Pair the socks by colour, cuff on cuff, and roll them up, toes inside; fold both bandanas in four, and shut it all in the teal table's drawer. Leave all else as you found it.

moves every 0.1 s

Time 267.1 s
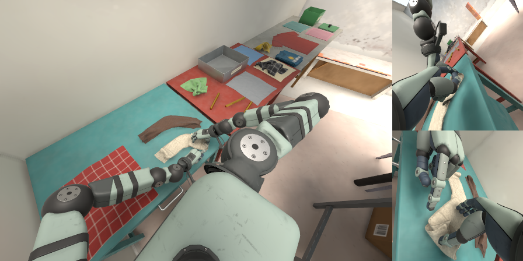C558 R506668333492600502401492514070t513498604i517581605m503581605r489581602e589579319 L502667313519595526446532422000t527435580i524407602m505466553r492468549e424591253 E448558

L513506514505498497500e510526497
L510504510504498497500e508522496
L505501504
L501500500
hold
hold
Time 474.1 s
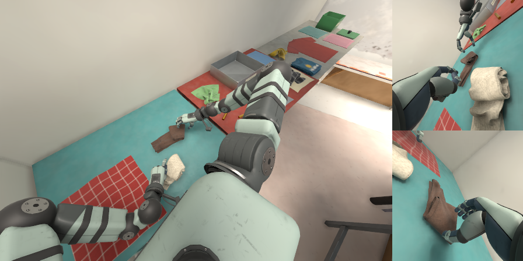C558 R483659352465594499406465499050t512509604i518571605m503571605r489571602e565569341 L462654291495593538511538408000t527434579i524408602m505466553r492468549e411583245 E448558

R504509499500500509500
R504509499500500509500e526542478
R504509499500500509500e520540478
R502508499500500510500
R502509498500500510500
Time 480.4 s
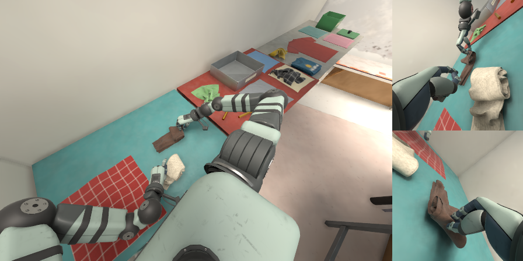C558 R477662352471596497405471486004t513526606i519542606m503542607r490539602e571590335 L462654291495593537511538408000t527434579i524408602m505466553r492468549e411583245 E448558

R497495496501497492500e495531492
Re497515496
hold
hold
hold
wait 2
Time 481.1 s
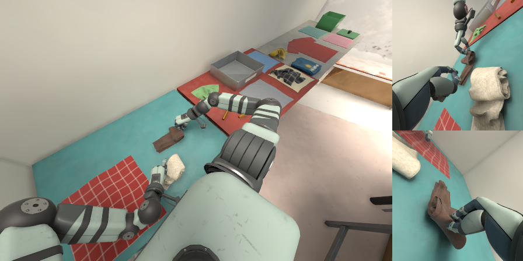C558 R476661351478597497404477483004t513526606i519542606m503542607r490539602e570598333 L462654291495593538511538408000t527434579i524408602m505466553r492468549e411583245 E448558

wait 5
R502499499 B500500501
R505499500501501500500t501521493 B500500504
R508499501501502500500 B500500508
R511499501500502500500 B500500512
R513498501500503500500 B500500515
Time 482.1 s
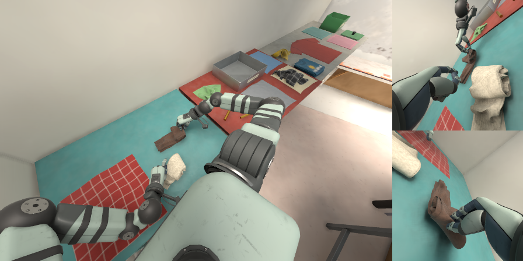C558 R479661352478597498404477485004t513526606i519542606m503542607r490539602e572595333 L462654291495593537511538408000t527434579i524408602m505466553r492468549e411583244 E448558

R513498501500503500500 B500500515
R512499501500502500500 B500500514
R510499501500502500500e507502493 B500500511
R507499500 B500500508
hold
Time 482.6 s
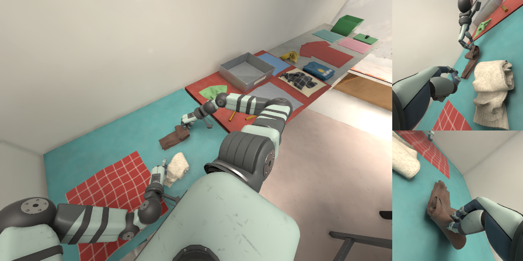C558 R485661353477597499403477489004t513526606i519542606m503542607r490539602e576594329 L462654291495593538511538408000t527434579i524408602m505466553r492468549e411583245 E448558

hold
hold
hold
hold
Re499494503
Re498486507
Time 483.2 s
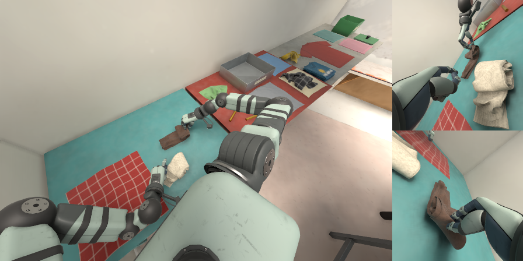C558 R485661353477597499403477489004t513526606i519542606m503542607r490539602e576593330 L462654291495593538511538408000t527434579i524408602m505466553r492468549e411583245 E448558

Re498479509
Re496479510
R499498498501499499500e494480510
R497496497501498496500e488477514
R496494497501497492500e478464520
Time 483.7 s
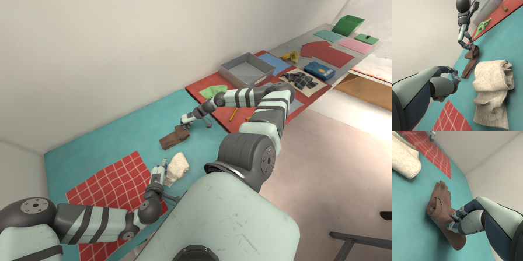C558 R485660353480598499403480488004t513526606i519542606m503542607r490539602e573582335 L462654291495593538511538408000t527434579i524408602m505466553r492468549e411583245 E448558

R495493497502496490500e465449524
R494493497502496489500e464454520
R495494496501496490500e469469513
R495494495501496490500e473478509
R495493496502496490500
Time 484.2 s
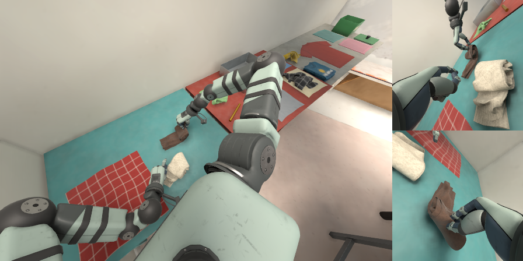C558 R483657352501600501402502480004t513526606i519542605m503541607r490539602e557562344 L462654291495593538511538408000t527434579i524408602m505466553r492468549e411583245 E448558

R495495496502497491500
R497497497501498494500
hold
hold
hold
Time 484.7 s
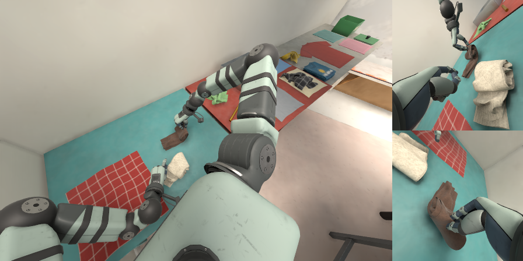C558 R482657351509600502403509478003t513526606i519542605m503541607r490539602e550557346 L462654291495593537511538408000t527434579i524408602m505466553r492468549e411583245 E448558

hold
hold
R496498497502498495500
R492497495504496489500
R489497494505495487500
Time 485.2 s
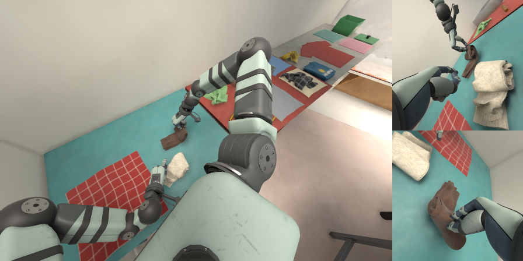C558 R480656351519598506405520474003t513526606i519542605m503541606r490539602e543553347 L462654291495593537511538408000t527434579i524408602m505466553r492468549e411583245 E448558

R490498494505495487500
R491498494504495487500
R491498493504494487500
R491498493504494487500
R491498494505495488500
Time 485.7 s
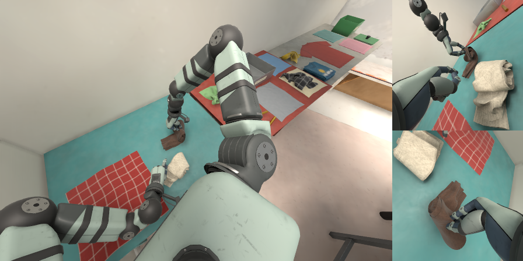C558 R476655348541590517417545467003t513526606i519542605m504541606r490538602e520546345 L462654291495593537511538408000t527434579i524408602m505466553r492468549e412583245 E448558

R491499494505495488500
R492499494504495488500
R495499495502497493500
R499499498501499497500
R501499499
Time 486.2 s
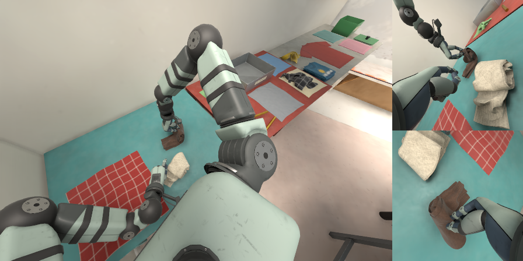C558 R474655348552582524426557465003t514526606i519542605m503541606r490538602e506544341 L462654291495593538511538408000t527434579i524408602m505466553r492468549e412583245 E448558

hold
hold
hold
hold
R499498499
